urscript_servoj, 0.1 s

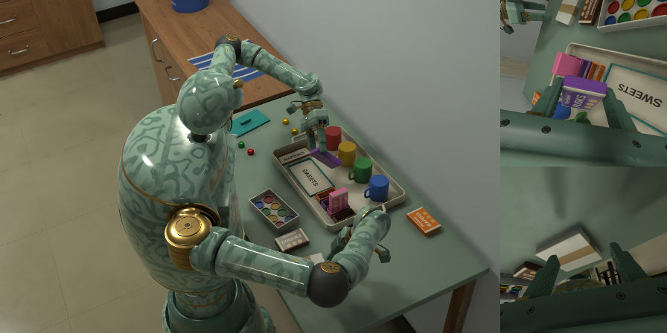R joints 97 25 -108 94 -97 98 35, 398 -102 865, -47 1 -88, -3 -100 0, 74. L joints 20 94 -31 116 156 -61 41, 378 302 939, 10 -77 -63, -43 54 -72, 58. Torso joints 285. Base. Camera 345 -1033 2110, -10 73 -67, 99 5 -10
servoj([1.7009, 0.4371, -1.8905, 1.6367, -1.6888, 1.7150, 0.6053]) # right
rq_move(84) # right
servoj([0.3509, 1.6358, -0.5481, 2.0314, 2.7162, -1.0577, 0.7212]) # left
rq_move(121) # left
set_torso([0.285])
set_base([0.000, 0.000, 0.0000])

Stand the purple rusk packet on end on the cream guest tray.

servoj([1.7017, 0.4356, -1.8909, 1.6365, -1.6895, 1.7146, 0.6021]) # right
servoj([0.3164, 1.5905, -0.5469, 2.0688, 2.7118, -0.8929, 1.0308]) # left
rq_move(126) # left
set_base([0.000, 0.000, -0.0004])
